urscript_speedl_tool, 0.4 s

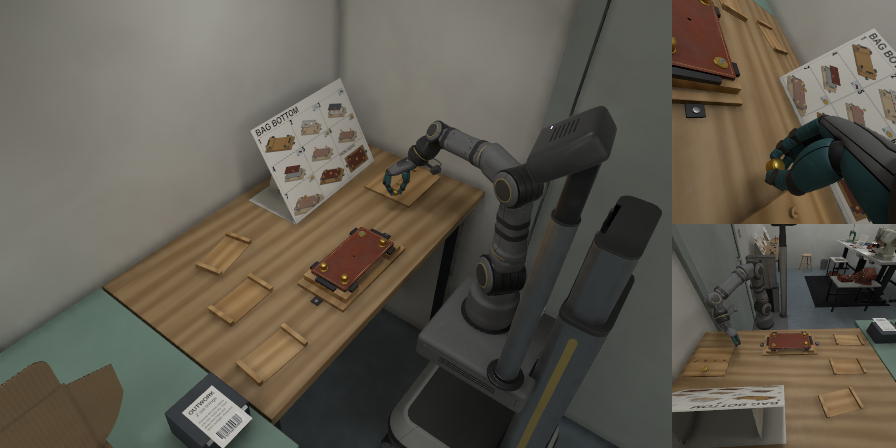R 187 927 1239, 0 100 0, -100 0 8, 9, tips 12 29 105, 20 51 106, 5 51 105. Base. Camera 1006, 1 65 76, 100 -1 0

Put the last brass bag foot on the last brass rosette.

speedl(in_tool([0.112, 0.076, -0.011, 0.00, -0.02, -0.66]), a=5)
rq_move(255)
set_thumb([0.000, 0.000, 0.000])
set_index([0.000, 0.000, 0.000])
set_middle([0.000, 0.000, 0.000])
set_base([0.000, 0.000, 0.000])
